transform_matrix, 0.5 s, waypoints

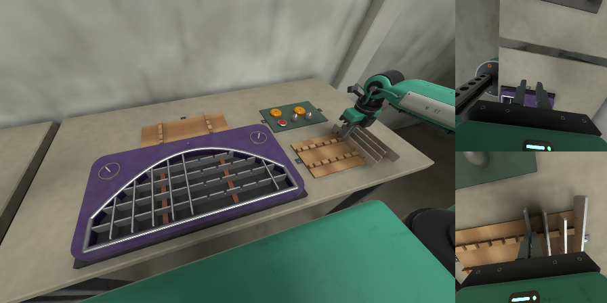R 443 -599 883, 1 0 -100, 0 -100 0, 3. L 414 481 1107, 0 0 -100, 100 0 0, 22. Base. Head -17 50. Camera 126 -23 1345, 61 -19 -77, -29 -96 0
right matrix: 1.000 -0.003 0.007 0.443 -0.003 -1.000 0.004 -0.599 0.007 -0.004 -1.000 0.883; gripper: 0.003
left matrix: -0.002 1.000 0.002 0.414 1.000 0.002 0.002 0.481 0.002 0.002 -1.000 1.107; gripper: 0.022
base: 0.000 0.000 0.000
head: -0.296 0.874

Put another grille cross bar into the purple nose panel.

right matrix: 1.000 -0.003 0.006 0.442 -0.003 -1.000 0.005 -0.588 0.006 -0.005 -1.000 0.950; gripper: 0.000
left matrix: -0.002 1.000 0.002 0.414 1.000 0.002 0.000 0.481 0.000 0.002 -1.000 1.107
